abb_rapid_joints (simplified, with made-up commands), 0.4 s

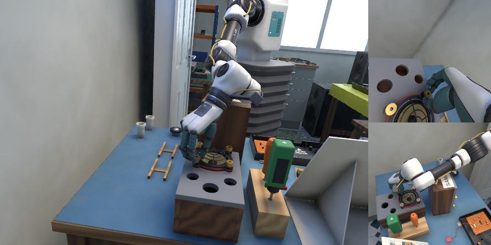R joints 29 41 53 0 -75 69, 431 -690 141, 0 0 -100, 4 -100 0, 15, tips 15 33 124, 24 63 126, 6 63 125, -10 43 56, -22 42 51. Torso joints 440. Base. Camera 879 -1057 456, -76 54 -36, 55 83 7
MoveAbsJ [29.5,41.1,53.0,0.5,-74.6,69.0], v10, fine, tool0;
g_MoveTo 15.0;
Set_thumb [15.0,33.0,124.5];
Set_index [23.7,63.3,125.6];
Set_middle [6.2,62.8,125.1];
Set_ring [-10.2,42.6,55.7];
Set_little [-21.7,41.5,51.1];
Set_torso [439.7];
Set_base [0.0,0.0,0.0];

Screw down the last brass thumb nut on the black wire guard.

MoveAbsJ [12.5,54.1,66.4,35.0,-54.8,29.5], v400, fine, tool0;
g_MoveTo 18.0;
Set_thumb [15.0,30.7,124.4];
Set_index [23.8,63.4,125.6];
Set_middle [6.1,64.3,125.2];
Set_ring [-10.2,41.1,61.7];
Set_little [-21.7,40.4,55.3];
